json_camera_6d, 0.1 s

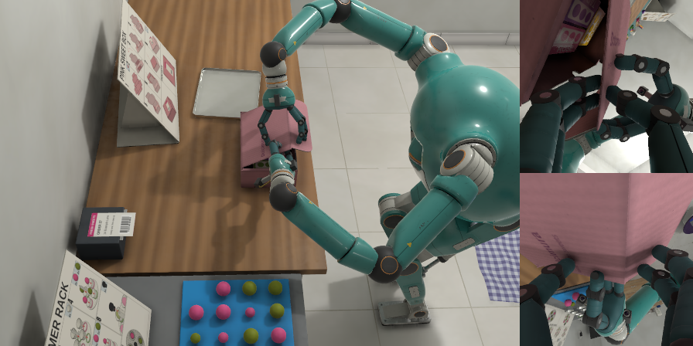R 66 -98 1644, 13 95 29, 98 -8 -16, 78, tips 0 -44 147, 12 57 148, -12 43 149. L 56 -70 1630, -1 -56 83, -51 -71 -48, 0, tips 0 7 143, 12 -10 145, -12 -11 146. Base. Camera 2094, 3 -67 -74
{"right": {"position": [0.066, -0.098, 1.644], "rotation": [0.123, -0.304, 0.945, 0.984, -0.085, -0.156], "gripper": 0.078, "thumb": [0.000, -0.044, 0.147], "index": [0.012, 0.057, 0.148], "middle": [-0.012, 0.043, 0.149]}, "left": {"position": [0.056, -0.070, 1.630], "rotation": [-0.863, 0.425, 0.274, -0.506, -0.715, -0.484], "gripper": 0.000, "thumb": [0.000, 0.007, 0.143], "index": [0.012, -0.010, 0.145], "middle": [-0.012, -0.011, 0.146]}, "base": [0.000, 0.000, 0.000]}

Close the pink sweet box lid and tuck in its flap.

{"right": {"position": [0.057, -0.086, 1.657], "rotation": [0.073, -0.380, 0.922, 0.996, -0.014, -0.084], "gripper": 0.054, "thumb": [0.000, -0.034, 0.145], "index": [0.012, 0.039, 0.147], "middle": [-0.012, 0.038, 0.147]}, "left": {"position": [0.056, -0.073, 1.626], "rotation": [-0.864, 0.423, 0.272, -0.503, -0.712, -0.489], "gripper": 0.000, "thumb": [0.000, -0.003, 0.139], "index": [0.012, 0.009, 0.134], "middle": [-0.012, 0.006, 0.138]}, "base": [0.000, 0.000, 0.000]}
